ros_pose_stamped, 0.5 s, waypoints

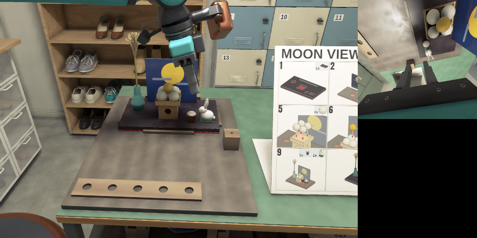R 545 405 156, 26 9 -96, -33 95 0, 31. Camera 729 -166 433, -31 79 -53, 93 36 0
pose: {position: {x: 0.5454, y: 0.4048, z: 0.1558}, orientation: {x: -0.163, y: 0.977, z: 0.025, w: 0.138}}
gripper: {position: 0.0308}

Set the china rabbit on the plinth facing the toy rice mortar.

pose: {position: {x: 0.5287, y: 0.3240, z: 0.2151}, orientation: {x: -0.163, y: 0.972, z: 0.027, w: 0.167}}
